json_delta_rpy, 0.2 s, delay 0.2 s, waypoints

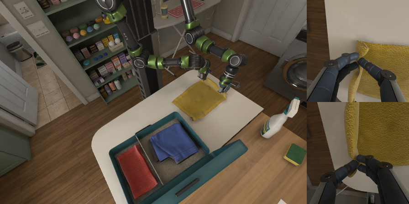R 424 161 92, 4 20 -98, -3 -98 -20, 0, tips 0 -8 145, 12 6 146, -12 5 146. L 594 156 90, 0 20 -98, -3 -98 -20, 0, tips 0 9 145, 12 -7 147, -12 -5 147. Base. Camera 872 -524 895, -53 27 -81, 60 79 -13

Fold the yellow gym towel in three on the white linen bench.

{"right": {"position": {"x": -5.4, "y": -39.9, "z": 0.0}, "rotation": {"roll": 0.6, "pitch": 0.5, "yaw": 0.0}, "thumb": {"thumb_x": 0.0, "thumb_y": 31.8, "thumb_z": -21.6}, "index": {"index_x": 0.0, "index_y": -25.5, "index_z": -15.2}, "middle": {"middle_x": 0.0, "middle_y": -23.9, "middle_z": -14.0}}, "left": {"position": {"x": -2.4, "y": -36.0, "z": 0.0}, "rotation": {"roll": 0.8, "pitch": 0.0, "yaw": 0.0}, "thumb": {"thumb_x": 0.0, "thumb_y": -33.7, "thumb_z": -21.9}, "index": {"index_x": 0.0, "index_y": 28.4, "index_z": -16.7}, "middle": {"middle_x": 0.0, "middle_y": 26.5, "middle_z": -16.5}}, "base": {"forward": 0.0, "left": 0.2, "turn_left": 0.0}}
